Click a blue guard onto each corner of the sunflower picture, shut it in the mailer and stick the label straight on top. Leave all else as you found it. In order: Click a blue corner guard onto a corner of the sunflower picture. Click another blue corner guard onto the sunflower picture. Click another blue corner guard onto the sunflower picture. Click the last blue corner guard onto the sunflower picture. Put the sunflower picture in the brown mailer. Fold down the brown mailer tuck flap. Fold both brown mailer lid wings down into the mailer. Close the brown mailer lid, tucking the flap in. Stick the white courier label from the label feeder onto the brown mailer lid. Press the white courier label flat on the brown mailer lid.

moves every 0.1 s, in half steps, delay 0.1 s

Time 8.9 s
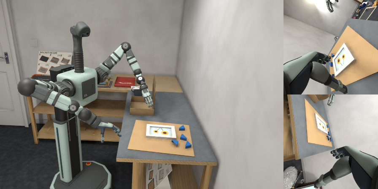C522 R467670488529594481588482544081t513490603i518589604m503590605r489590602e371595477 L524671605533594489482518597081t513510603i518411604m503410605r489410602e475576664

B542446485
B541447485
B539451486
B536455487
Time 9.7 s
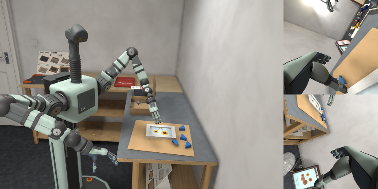C522 R468671436527594479591482538081t513490603i518589604m503590605r489590602e370595433 L533671548532594487489517598081t513510603i518411604m503410605r489410602e488575613

B506492498
hold
hold
hold
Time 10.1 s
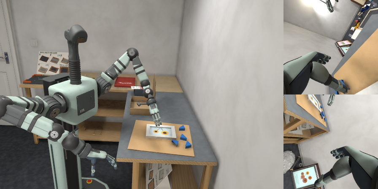C522 R467670434528594479591482538081t513490603i518589604m503590605r489590602e370595431 L533671546532594487489518598081t513510603i518411604m503410605r489410602e488575610

hold
hold
hold
hold
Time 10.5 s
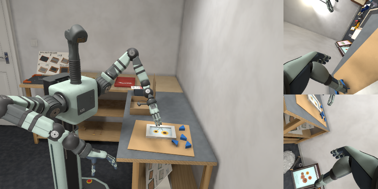C522 R468671434527594479591482538081t513490603i518589604m503590605r489590602e371595431 L533671546532594487489517598081t513510603i518411604m503410605r489410602e489576610

hold
hold
hold
E504502
E522510
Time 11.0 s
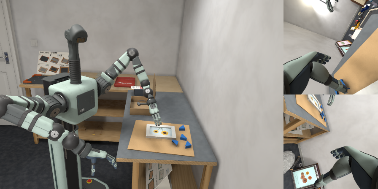C522 R468671434527594479591482538081t513490603i518589604m503590605r489590602e370595430 L533671546532594487489518598081t513510603i518411604m503410605r489410602e488576610

E551522
E586537
E616550
E638559
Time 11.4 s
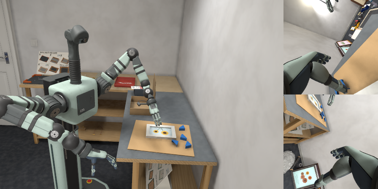C522 R468671434527594479591482538081t513490603i518589604m503590605r489590602e370595430 L533671546532594487489518598081t513510603i518411604m503410605r489410602e488576610

E649564
E648563
E635558
E610548
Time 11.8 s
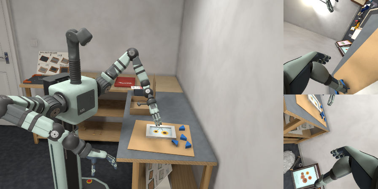C522 R468671434527594479591482538081t513490603i518589604m503590605r489590602e370595430 L533671546532594487489518598081t513510603i518411604m503410605r489410602e488576610

E577533
hold
hold
hold
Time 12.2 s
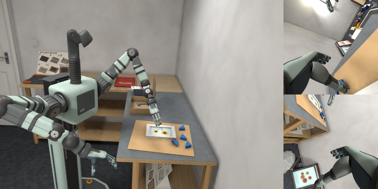C522 R468671434527594479591482538081t513490603i518589604m503590605r489590602e370595430 L533671546532594487489518598081t513510603i518411604m503410605r489410602e488576610

hold
hold
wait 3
Lr500506501
Li501500500m501500500r500528499
